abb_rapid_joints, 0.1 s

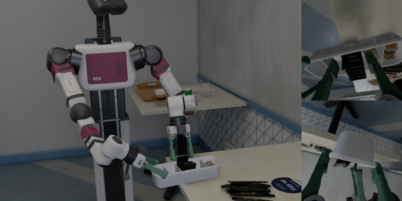R joints 44 -12 24 -124 65 -103, 453 154 64, -10 81 -57, -99 -12 0, 95. L joints 5 29 114 -154 96 -161, 404 259 86, 34 2 -94, -11 99 -2, 62. Torso joints 767. Camera 1621 -69 640, -95 17 -25, 18 98 -4
T_ROB_R: MoveAbsJ [43.6,-11.7,24.0,-123.6,64.6,-103.4], vmax, fine, tool0;
T_ROB_R: g_MoveTo 94.6;
T_ROB_L: MoveAbsJ [5.1,28.9,114.2,-153.6,96.4,-160.8], vmax, fine, tool0;
T_ROB_L: g_MoveTo 62.5;
Set_torso [766.8];

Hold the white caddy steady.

T_ROB_R: MoveAbsJ [43.7,-11.7,23.8,-123.5,64.6,-103.5], vmax, fine, tool0;
T_ROB_R: g_MoveTo 88.8;
T_ROB_L: g_MoveTo 63.0;
